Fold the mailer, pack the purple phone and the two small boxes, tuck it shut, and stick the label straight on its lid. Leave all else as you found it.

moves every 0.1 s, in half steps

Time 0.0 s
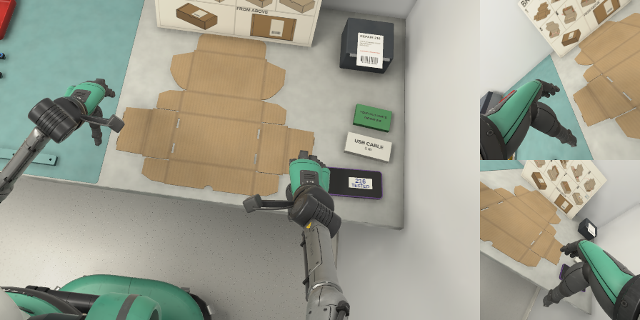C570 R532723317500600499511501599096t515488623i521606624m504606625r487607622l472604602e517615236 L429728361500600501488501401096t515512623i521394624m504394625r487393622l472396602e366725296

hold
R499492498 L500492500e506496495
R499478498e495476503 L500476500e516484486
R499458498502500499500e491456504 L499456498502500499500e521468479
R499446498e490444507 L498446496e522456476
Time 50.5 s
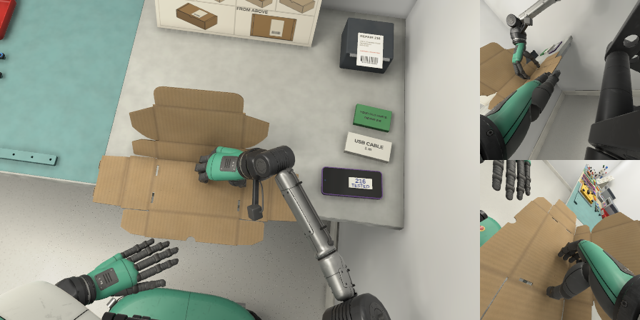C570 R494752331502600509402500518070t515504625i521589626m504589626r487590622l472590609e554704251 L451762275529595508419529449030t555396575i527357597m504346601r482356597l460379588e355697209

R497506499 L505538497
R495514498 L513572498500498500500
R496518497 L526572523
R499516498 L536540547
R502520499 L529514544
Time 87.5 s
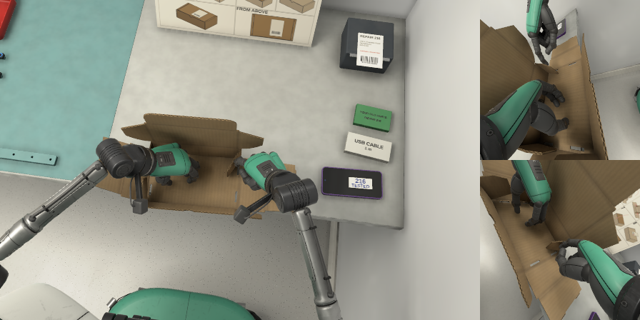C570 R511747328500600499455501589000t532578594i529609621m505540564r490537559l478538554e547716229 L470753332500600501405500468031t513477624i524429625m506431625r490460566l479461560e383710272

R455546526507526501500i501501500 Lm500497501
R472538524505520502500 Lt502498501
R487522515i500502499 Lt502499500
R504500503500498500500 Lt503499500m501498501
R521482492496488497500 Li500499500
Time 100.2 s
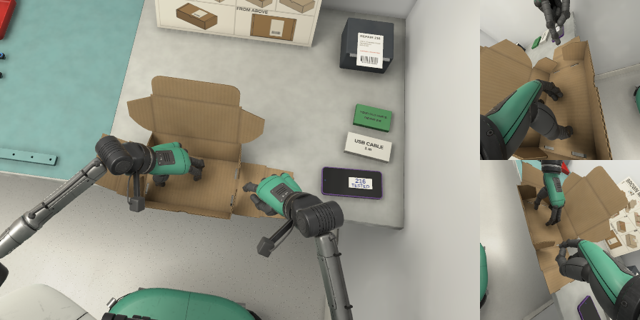C570 R520737313500600498439502579000t532578594i529610621m505540564r490537559l478538554e553713218 L470753333501600501404501472065t515495624i524414625m507415624r490459564l479461558e383710273

R547478553514466516500
R547476553515466517500
R546476551515464517500
R546478551514466516500
R544482556514468516500
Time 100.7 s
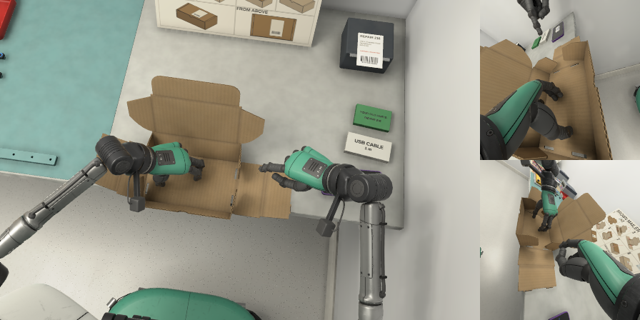C570 R531732325485599508419483556000t532578594i529610621m505540564r490537559l478538554e557710229 L470753333501600501404501472065t515495624i524414625m507415625r490459564l479461558e383710273

R539490572514476516500
R530500592515488517500
R517512607512502516500
R500520608510510515500
R461518585506510508500
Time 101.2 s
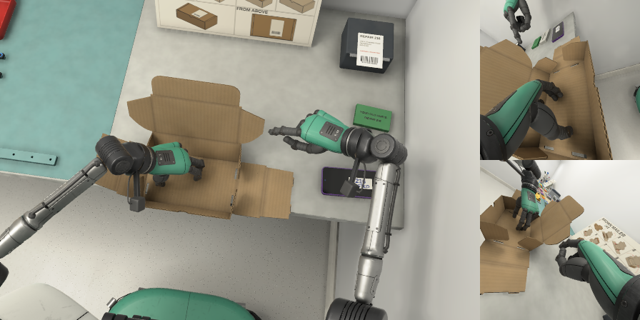C570 R535733349471594517420466550000t532578594i529610621m505540564r490537559l478538554e554705250 L470753333501600501404501472065t515495624i524414625m507415625r490459564l479461558e383710273

R428510549
R434490491497498495500
R464476448492490488500
R490476445494490487500
R498490463496494491500
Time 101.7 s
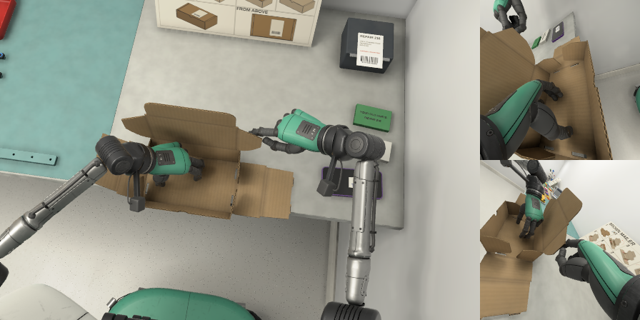C570 R524729344476596514416472547000t532578594i529610621m505540564r490537559l478538554e552707249 L470753333501600501404501472065t515495624i524414625m506415624r490459564l479461558e383710273

R497498466496494495500
R495498456496494495500
R494498465496496495500
R499500489
R506502522499500503500
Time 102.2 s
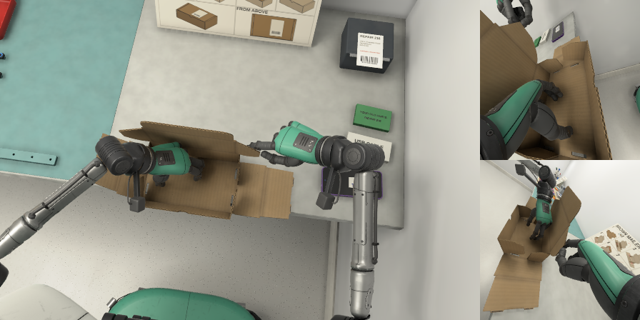C570 R524728337479597511414476546000t532578594i528610621m505540564r490537559l478538554e554708243 L470753333501600501404501472065t515495624i524414625m506414625r490459564l479461558e383710273

R512506543503502505500
R516512557504508509500i500499500
R524518555506512513500
R547514533
R567506501504506503500
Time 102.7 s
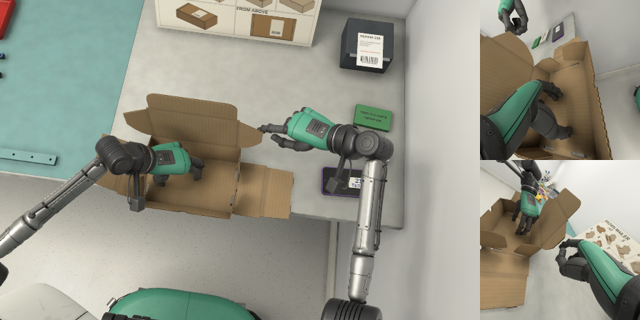C570 R531731347473595516419468550000t532578594i529609621m505540564r490537559l478538554e552706250 L470753333501600501404501472065t515495624i524414625m507414624r490459564l479461558e383710273

R547508460497512495500
R511514426492520488500e513528412
R487518407489524485500
R481516405489526485500
R482518407487528486500
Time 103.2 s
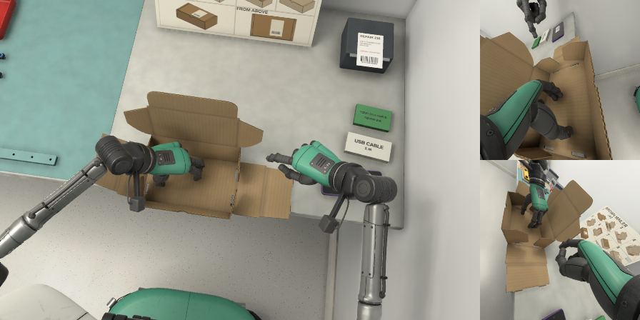C570 R533734327485598514427480566000t532578594i529609621m505540564r490537559l478538554e556711230 L470753333501600501404501472065t515495624i524414625m506414624r490459564l479461558e383710273

R480518407488526488500
R474522408489524492500
R463526409494520496500e470506395
R461534412497518499500e455506391
R468538418502516504500e450496389
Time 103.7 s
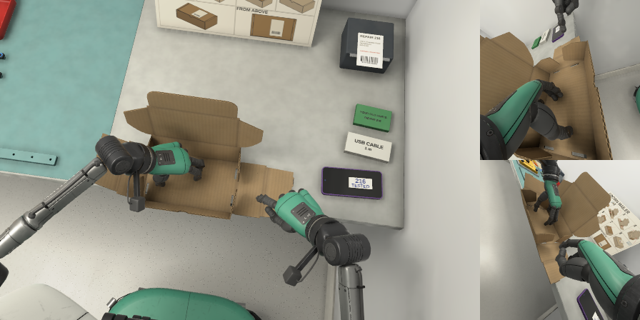C570 R527739306492599511440487579000t532578594i529609621m505540564r490537559l478538554e551712203 L470753333501600501404501472065t515495624i524414625m506414625r490459564l479461558e383710273

R491544440511510510500
R516548464522502518500
R533552480527496520500
R538552486530496521500
R539550488530498521500
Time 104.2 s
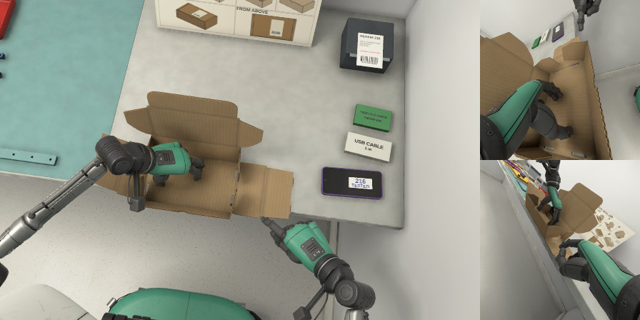C570 R530752296477592531446462575000t532578594i529609621m505540564r490537559l478538554e542709184 L470753333501600501404501472065t515495624i524414625m506414625r490459564l479461558e383710273

R534552488528498522500
R522552496528496522500
R509552505530494521500
R500558513530494521500
R495562522526496518500
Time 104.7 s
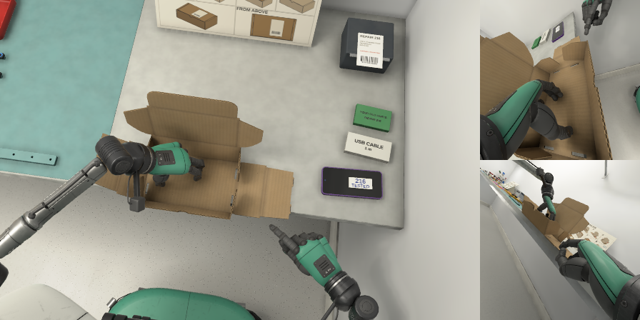C570 R533764296460576552454434560000t532578594i529609621m505540564r490537559l478538554e532715189 L470753333501600501404501472065t515495624i524414625m506414625r490459564l479461558e383710273

R500558547519498513500
R506540564510498506500
R507492552497500499500
R501446526489500492500i500501500
R493424508486500489500
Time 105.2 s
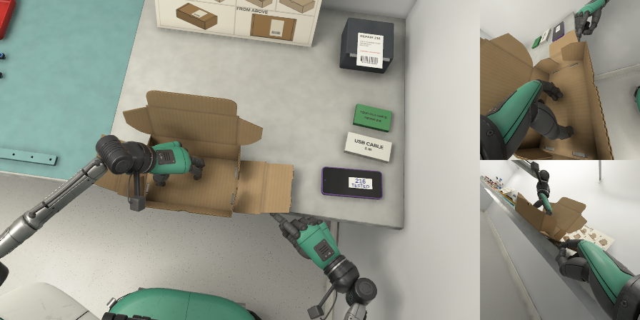C570 R533764306458573553454432557000t532578594i530608622m505540564r490537559l478538554e533719200 L470753333501600501404501472066t515495624i523414625m506414625r490459564l479461558e383710273

R485428505483500488500
R478434504483502488500i498503499
R471438505484502490500
R465444506486502489500i498504498e531480476
R461450505486500489500
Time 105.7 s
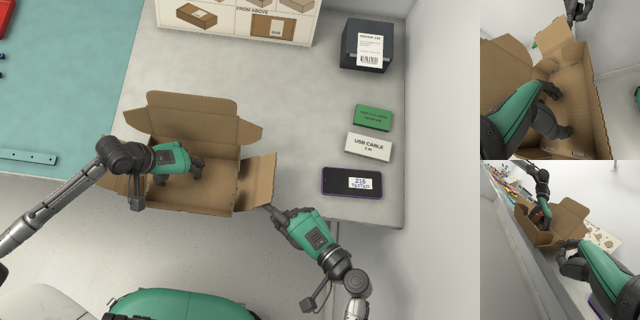C570 R527749306467584543448445566000t532578594i528609622m505540564r490537559l478538554e539714192 L470753333501600501404501471066t515495624i523414625m506414625r490459564l479461558e383710273

R453456504486500489500
R450460506484500490500i500503499
R446468508484500490500
R449476509487500491500i501502499
R465486506492500493500
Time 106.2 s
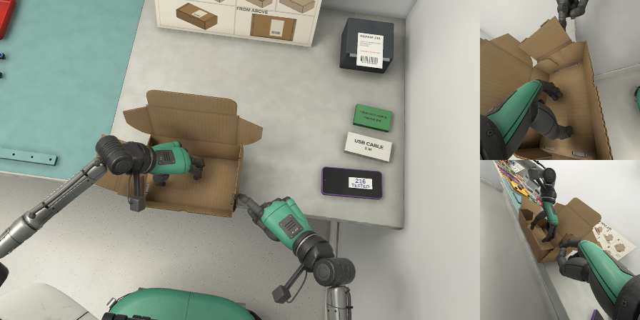C570 R515741307475591533444459572000t532578594i527610621m505540564r490537559l478538554e545712193 L470753333501600501404501471066t515495624i523414625m506414625r490459564l479461558e383710273

R492498502497500499500
R533516495505498506500i502501500
R569536492512498512500
R584556485511500510500
R575562476
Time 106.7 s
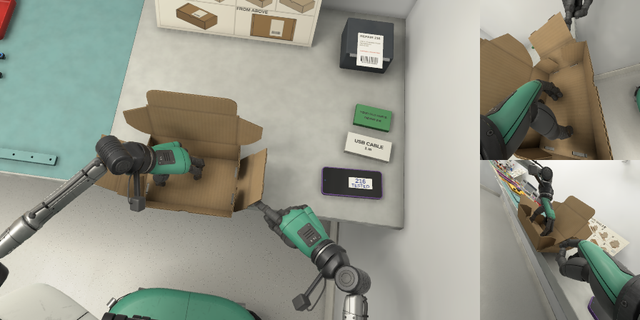C570 R525746305470588537446452569000t532578594i529611621m505540564r490537559l478538554e546710190 L470753333501600501404501471066t515494624i523414625m506414625r490459564l479461558e383710273

R542542458496500497500i500499500
R513514447492500493500
R497498461492500493500
hold
hold
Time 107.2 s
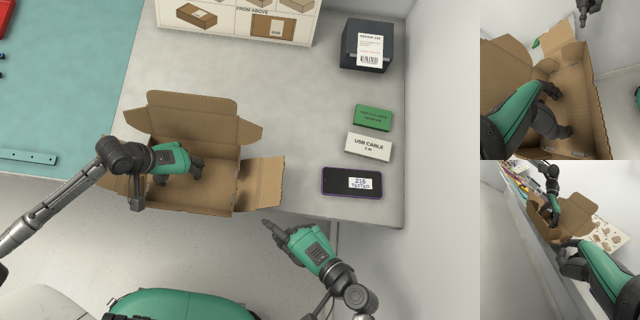C570 R530751295473590535444456571000t532578594i529610621m505540564r490537559l478538554e545707183 L470753333501600501404501471066t515494624i523413625m506414625r490459564l479461558e383710273

hold
R501500502
Ri500499501
Rt500493508i499499501m500499504
Rt497471524i497498502m500500522r500501501l500500501
Rt491443531i496497502m500526552r500500502l501500502
Rt487430520i496496502m500559553r500502506l501501504
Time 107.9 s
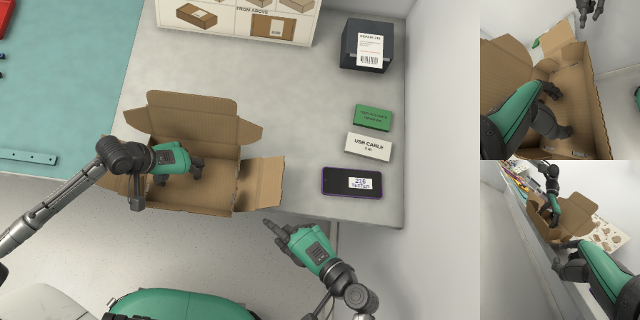C570 R530751295473590534444456571010t529550619i526609623m505542593r490538560l478538555e545707183 L470753333501600501404501471066t515494624i523414625m506414625r490459564l479461558e383710273

Rt486440505m501557533r500502506l501500502
Rt491464497m501534508l501500501
Rt495483496m501518499l500500501
Rm500510499
hold
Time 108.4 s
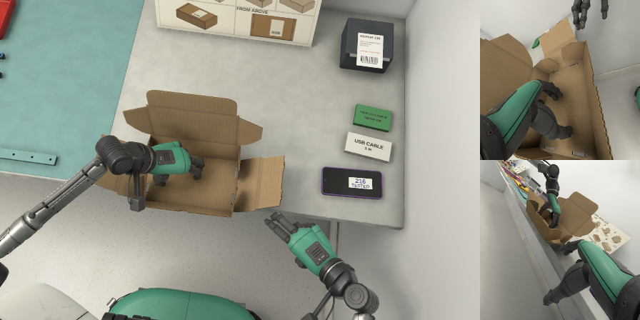C570 R530751295473590534444456571096t515489623i524606624m506605625r490540566l479538558e545707183 L470753333501600501404501471066t515494624i523414625m506414625r490459564l479461558e383710273

Rl500501501
hold
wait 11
R502500504t500511501i500490501m500494500 L495484498499500503500t500490500i500507500m500507500
R503498505t500517501i500484501m500488500 L492440502499496503500t501477499i500513500m500514499r500500498l500500498
R503494507500498500500t500516501i500485501m500487500 L486404502500488500500t502465494i499520498m499520497r500500497e486488507
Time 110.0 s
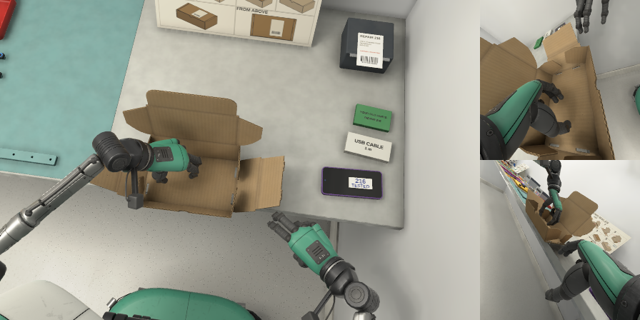C570 R530751296473590534444456571085t515498624i524595625m506600625r490540566l478539559e545707183 L469749333500600500404500471048t515484624i523420625m506421624r490459564l479461558e382709274

R503494505t500514500i500487500m500487500 L479402492500480500500t503465490i499521496m499521495l501499497
R504494503501498497500t500513500i500487500m500488500 L482436480502470499500t499508502i501499501m500498502r500501503l500500503
R504494503501498497500t500512500i500488500m500488500 L491472476505464497500t498514505i501495502m501495503
R504494505t500511500i500488500m500488500 L496498473505462496500t498517505m501494503r500500502l500500502
R503496505500498500500t500508500i500495500m500488500 L499502474506464495500r500500501l500500501
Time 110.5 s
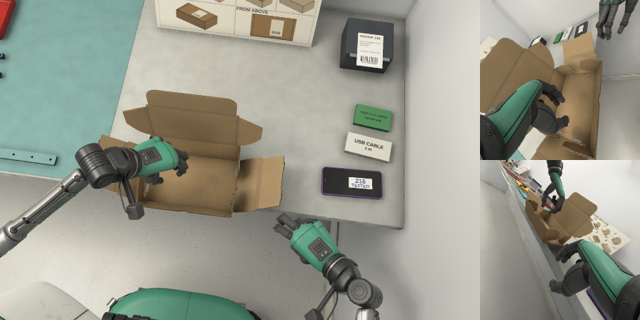C570 R531749297473590534443457570040t515520624i524573625m506577625r490540566l478539559e547707185 L466735328502600503417503445030t515475624i524430625m506430625r490460565l478461559e378710269

R503496505t500502500i500496500m500495500 L501504473505464496500
R502494504500498500500t500502500m500495500 L502504472505462497500
R504496503i500498500m500499500 L501504479504472498500t500501500
Rt501513497i499493498m500493498r500501498l501500499
Rt500501500i500499500m500499500r499500500l501500500
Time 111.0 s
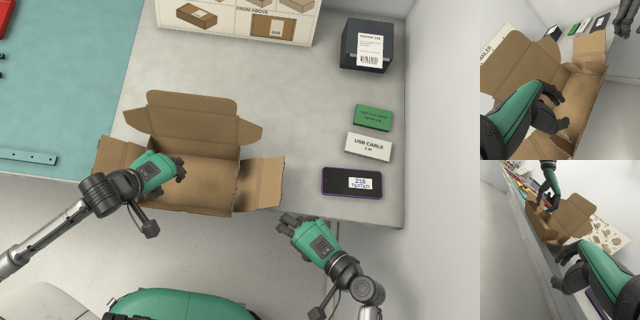C570 R532749298473590534442457569029t515525624i523569625m506570625r490540565l479539559e548707186 L466736324503600507431507428032t515476624i524430625m507430625r490460566l478461560e378714261

R498500501t501508498i500496499m500495499r500500499l500500499
R500498500t500495501i500503501m500502501r500500501l500500501 L499500494502492499500
R501496502 L499502483504480498500
R503494501499498498500 L499502474505470496500
R501494502 L501502473505466496500
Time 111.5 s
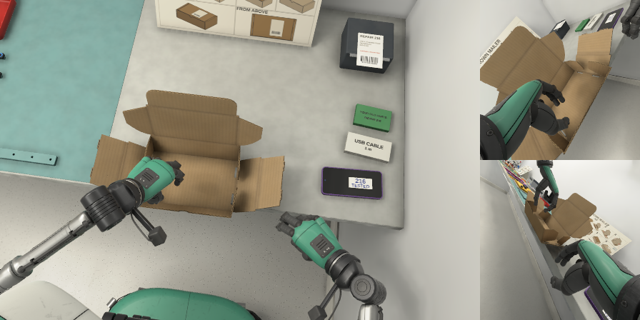C570 R532748298473590533441457569031t515524624i523570625m506570625r490540566l479539560e548707186 L465736321504599510442510419032t515477624i524430625m507430625r490460566l478461560e379716256

R502494504 L501502473505464497500
R502496504502498499500 L501504473505462497500
R504496505 L501504473507462497500
R504494503 L502502472507462497500
R503494505500498500500 L501502473505462497500
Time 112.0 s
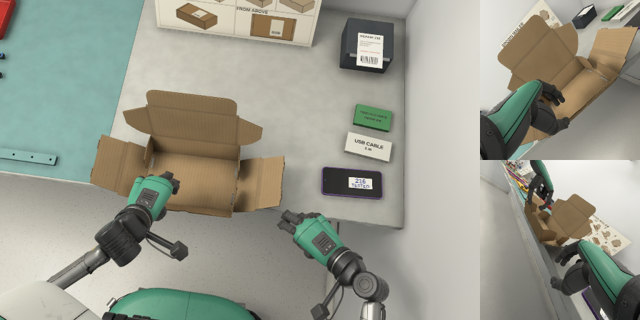C570 R533747299473590534440457568031t515524624i523570625m506570625r490540566l479539560e549707187 L466736315504599516468516406032t515477624i524430625m507430625r490460566l478461560e385720246

R502494504 L502502472505462496500
R503496505499498498500 L501512479505470497500
R504494505 L501526493
R503494505499498498500 L498540505
R503494505500498500500 L499542512500500500500
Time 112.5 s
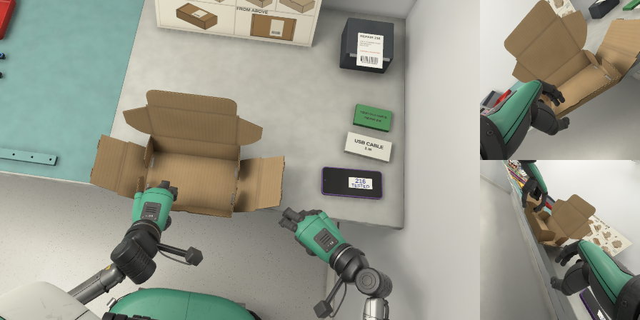C570 R534745300474591533439458567031t515524624i523570625m506570625r490540566l479539560e551707189 L466741312502598519488520403032t515477624i524430625m507430625r490460566l478461560e389722239

R502496504 L500534509
L500518504
hold
L500500500
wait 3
R500498500 L499498498
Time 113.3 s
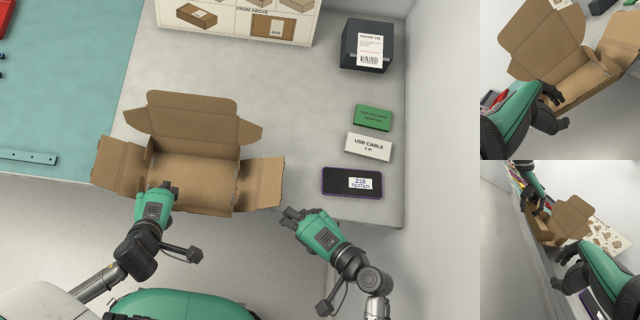C570 R534745301473591533438458566031t515524624i523570625m506570625r490540566l479539560e551707189 L466745313502598519488519403032t515477624i524430625m507430625r490460566l478461560e389722238

R499498498 L498498496
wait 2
L500498500
hold
Lt500497500i500503500m500502500
Lt500495500i500505500m500505500
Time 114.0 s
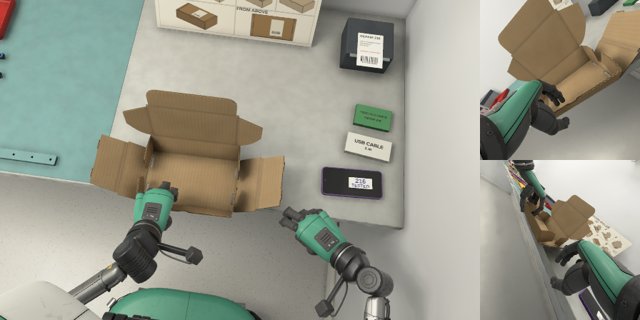C570 R534745301473591533438458566031t515524624i523570625m506570625r490540566l479539560e551707189 L466745313502598519488519403031t515476624i524430625m507430625r490460566l478461560e388722238

Lt500495500i500505500
Lt500496500i500505500m500505500
Lt500496500i500505500m500505500
Lt500496500i500505500m500505500
Lt500496500i500505500m500505500
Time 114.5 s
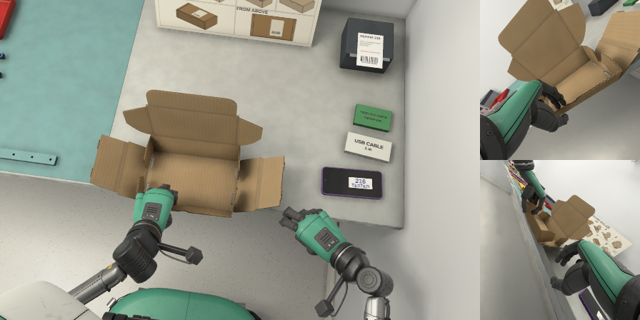C570 R534745301473591533438458566031t515524624i523570625m506570625r490540566l479539560e551707189 L466745313502598519488519403015t515469624i524439625m506438625r490460566l478461560e388722238

Lt500496500i500505500m500505500
Lt500496500i500505500m500505500
Lt500496500i500506500m500505500
Lt500496500i500506500m500505500
Lt500495500i500502500m500505500
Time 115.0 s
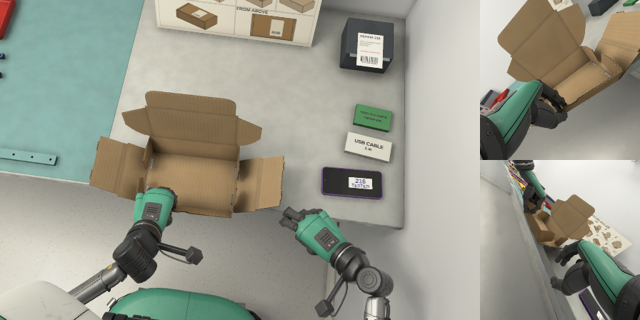C570 R534745301473591533438458566031t515524624i523570625m506570625r490540566l479539560e551707189 L466745313502598519488519403002t515463625i524446626m507446626r490460566l478461560e388722238

Lt500499499i500502499m500501499
Lt501485494i498508496m499506496r500499499l501500499
Lt503472487i496515493m498512492r500500497l501500497
Lt505465481i495518491m498516490
Lr500500497l501500497
